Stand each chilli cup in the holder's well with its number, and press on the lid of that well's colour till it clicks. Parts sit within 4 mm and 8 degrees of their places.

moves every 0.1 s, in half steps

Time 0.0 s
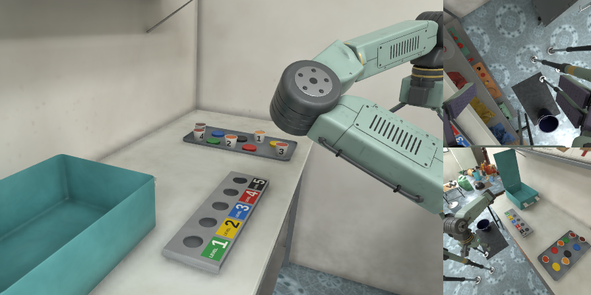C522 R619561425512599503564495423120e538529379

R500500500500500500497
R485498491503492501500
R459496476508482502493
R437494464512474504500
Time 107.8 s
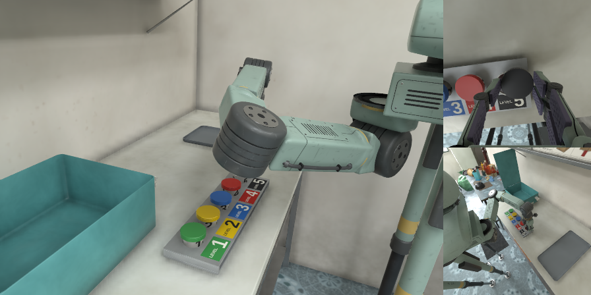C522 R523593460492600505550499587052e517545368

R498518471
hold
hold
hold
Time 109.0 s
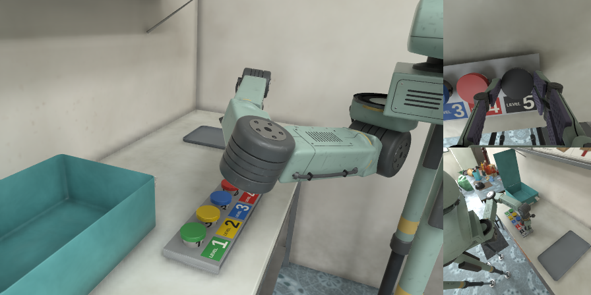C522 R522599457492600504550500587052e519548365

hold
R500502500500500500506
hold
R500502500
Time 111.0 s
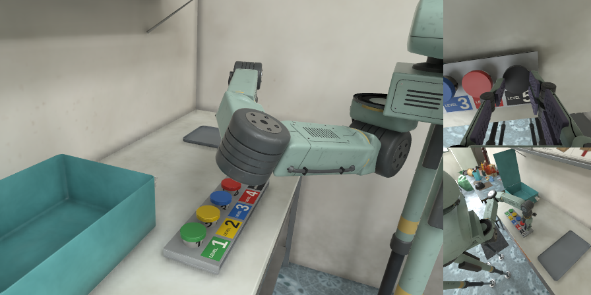C522 R522595457500600500550500587039e518546367

R500512500
R500518500
R500520500
R500524500
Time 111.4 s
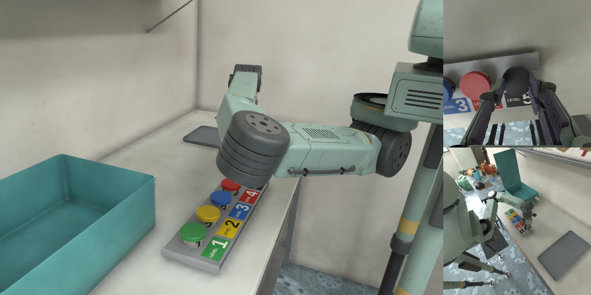C522 R522597457500600500550500587040e518547367

R500530500
R500532500
hold
hold
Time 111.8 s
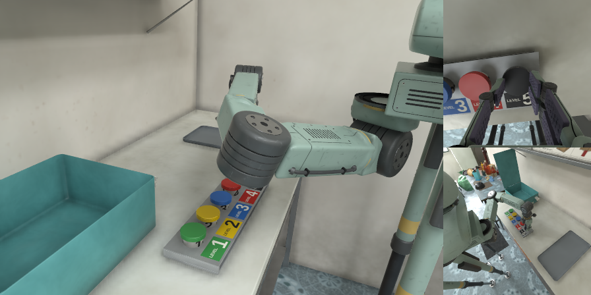C522 R522597457500600501550500587041e518547367

R500500500
R499470498
R497438492
R498424485501500502513e519458488
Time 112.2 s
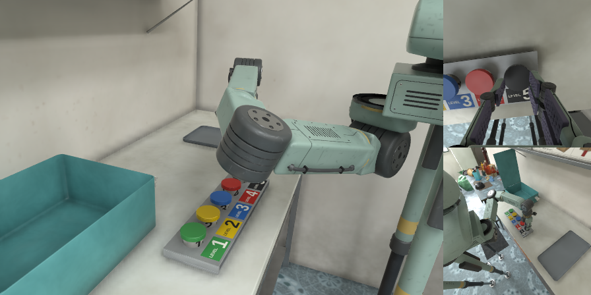C522 R522590456501600500550500587039e519544367

R494442480504500510500e529464470
R492462472509498518525
R492474465513498520500
R489480460513498520525
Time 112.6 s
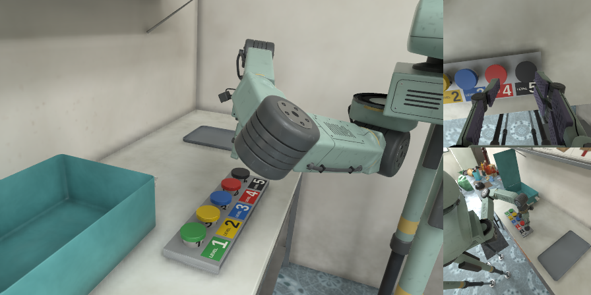C522 R521580450489599506549500587061e526540358

R488482458511498521500
R490484457511500521520
R490484457510500520500
R489484460509498518500
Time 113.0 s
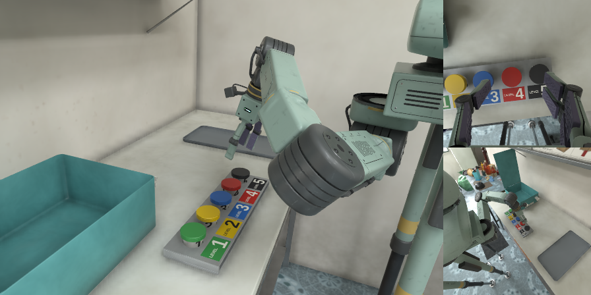C522 R518577441473595515549500587089e538546346

R493492478506498510500
R499498494502500503500
hold
hold
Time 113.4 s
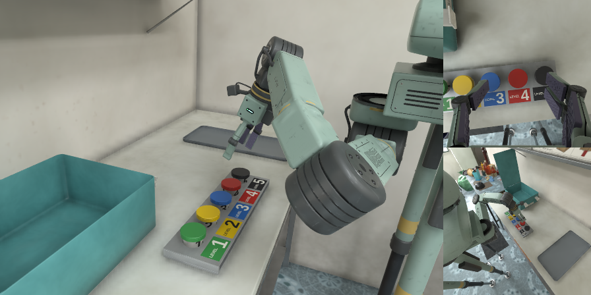C522 R517575438469593518548500587090e542549342

hold
hold
hold
hold
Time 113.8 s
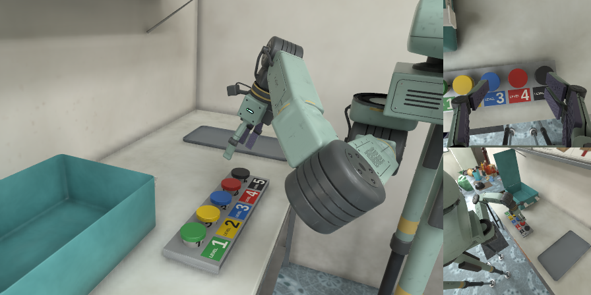C522 R517575438469593517548500588090e542549342

hold
hold
hold
hold
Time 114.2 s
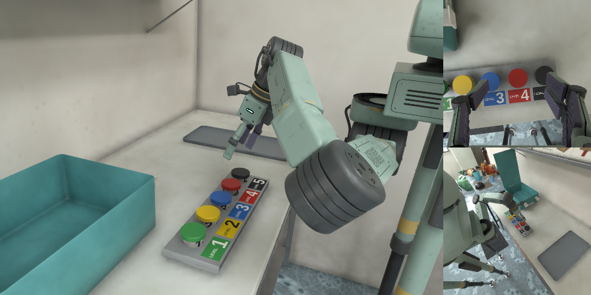C522 R517575438469593517548500588090e542549342

done
